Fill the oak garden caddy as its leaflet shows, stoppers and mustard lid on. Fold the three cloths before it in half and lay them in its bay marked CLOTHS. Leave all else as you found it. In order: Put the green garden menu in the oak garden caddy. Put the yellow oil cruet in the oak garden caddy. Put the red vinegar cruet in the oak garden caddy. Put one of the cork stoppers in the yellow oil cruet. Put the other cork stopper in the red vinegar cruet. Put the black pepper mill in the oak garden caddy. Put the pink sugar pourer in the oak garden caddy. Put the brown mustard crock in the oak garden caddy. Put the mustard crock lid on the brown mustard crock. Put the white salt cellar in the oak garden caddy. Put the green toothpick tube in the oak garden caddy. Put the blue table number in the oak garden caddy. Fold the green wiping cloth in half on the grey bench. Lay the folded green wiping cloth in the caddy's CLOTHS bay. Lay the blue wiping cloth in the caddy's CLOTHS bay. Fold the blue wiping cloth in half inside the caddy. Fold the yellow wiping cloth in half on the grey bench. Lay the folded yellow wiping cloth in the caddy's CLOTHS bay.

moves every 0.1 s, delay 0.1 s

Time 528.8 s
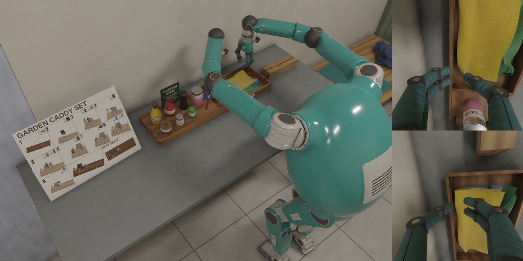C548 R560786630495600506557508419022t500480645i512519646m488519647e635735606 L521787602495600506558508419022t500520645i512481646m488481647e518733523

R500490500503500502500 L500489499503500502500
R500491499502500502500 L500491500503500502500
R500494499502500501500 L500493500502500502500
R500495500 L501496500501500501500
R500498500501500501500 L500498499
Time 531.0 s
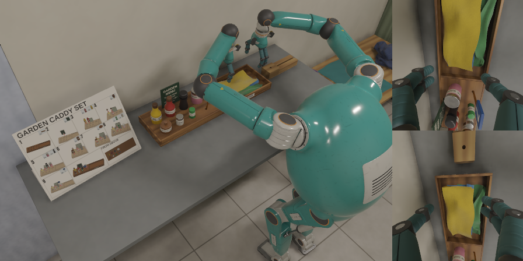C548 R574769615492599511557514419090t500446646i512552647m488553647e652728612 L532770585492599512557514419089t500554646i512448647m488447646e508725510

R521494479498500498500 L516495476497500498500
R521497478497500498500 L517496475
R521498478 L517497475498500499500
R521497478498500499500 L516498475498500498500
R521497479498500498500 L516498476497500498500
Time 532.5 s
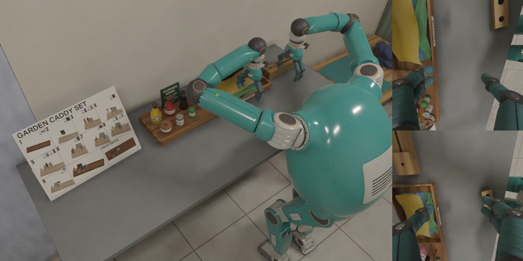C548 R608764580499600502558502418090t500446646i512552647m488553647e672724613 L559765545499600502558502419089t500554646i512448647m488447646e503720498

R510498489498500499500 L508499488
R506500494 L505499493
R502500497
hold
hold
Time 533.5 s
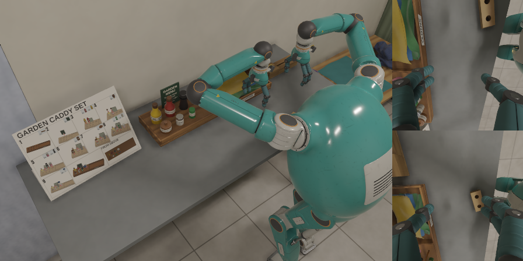C548 R614764572500600499558499418090t500446646i512552647m488553647e677723609 L565765537500600500558500419089t500554646i512448647m488447646e506719494

B447500501
B441500501
B438500500
B439500500
B443500500
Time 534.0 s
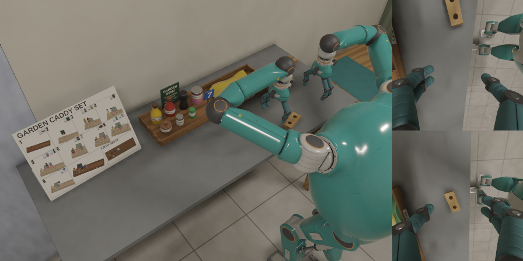C548 R633763545500600500558500418090t500446646i512552647m488553647e694723583 L584764511500600500558500419089t500554646i512448647m488447646e524719468

B451500501
L499501501 B461500500
B474500500
B488500500
hold
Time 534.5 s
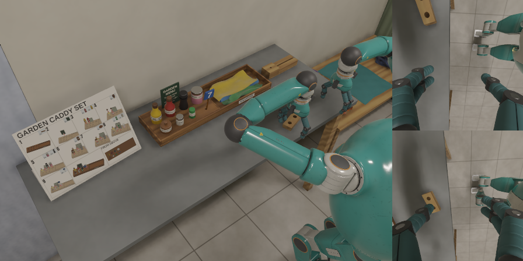C548 R644763530500600500558500419090t500446646i512552647m488553647e705723568 L595764495499600501558501419089t500554646i512448647m488447646e535719453

hold
hold
hold
hold
hold
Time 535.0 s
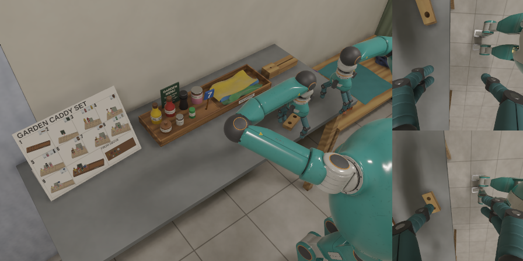C548 R643763530500600500558500419090t500446646i512552647m488553647e705723569 L594764496500600500558500419089t500554646i512448647m488447646e534719453

hold
hold
hold
hold
hold
hold
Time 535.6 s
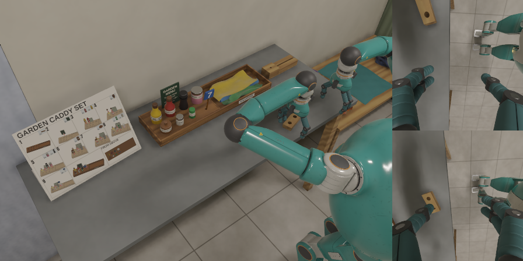C548 R643763530500600500558500419090t500446646i512552647m488553647e705723569 L594764496500600500558500419089t500554646i512448647m488447646e535719453

hold
hold
hold
hold
hold
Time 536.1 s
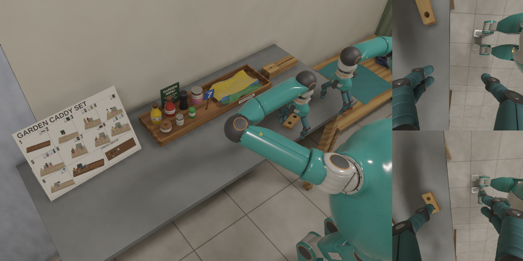C548 R643763530500600500558500419090t500446646i512552647m488553647e705723569 L594764496500600500558500419089t500554646i512448647m488447646e535719453

done
